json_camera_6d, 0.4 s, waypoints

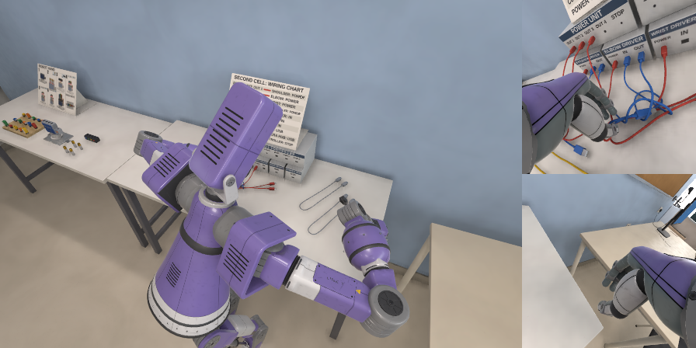R 390 230 1073, 4 65 76, 99 -10 3, 25, tips 15 27 124, 24 67 125, 7 66 125, -10 41 66. L -182 34 1480, 3 70 71, 15 70 -70, 14, tips 15 -32 124, 24 -61 126, 7 -62 125, -10 -40 66. Base. Camera 1113, -3 -72 -69
{"right": {"position": [0.390, 0.230, 1.073], "rotation": [-0.095, -0.751, 0.654, 0.995, -0.100, 0.030], "gripper": 0.025, "thumb": [0.015, 0.027, 0.124], "index": [0.024, 0.067, 0.125], "middle": [0.007, 0.066, 0.125], "ring": [-0.010, 0.041, 0.066]}, "left": {"position": [-0.182, 0.034, 1.480], "rotation": [0.988, -0.125, 0.085, 0.149, 0.701, -0.697], "gripper": 0.014, "thumb": [0.015, -0.032, 0.124], "index": [0.024, -0.061, 0.126], "middle": [0.007, -0.062, 0.125], "ring": [-0.010, -0.040, 0.066]}, "base": [0.000, 0.000, 0.000]}

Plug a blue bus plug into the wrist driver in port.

{"right": {"position": [0.390, 0.230, 1.073], "rotation": [-0.095, -0.751, 0.654, 0.995, -0.100, 0.030], "gripper": 0.026, "thumb": [0.015, 0.026, 0.124], "index": [0.024, 0.066, 0.125], "middle": [0.007, 0.066, 0.125], "ring": [-0.010, 0.041, 0.066]}, "left": {"position": [-0.182, 0.038, 1.484], "rotation": [0.989, -0.125, 0.086, 0.149, 0.701, -0.697], "gripper": 0.014, "thumb": [0.015, -0.032, 0.124], "index": [0.024, -0.061, 0.126], "middle": [0.007, -0.061, 0.125], "ring": [-0.010, -0.040, 0.066]}, "base": [0.000, 0.000, 0.000]}
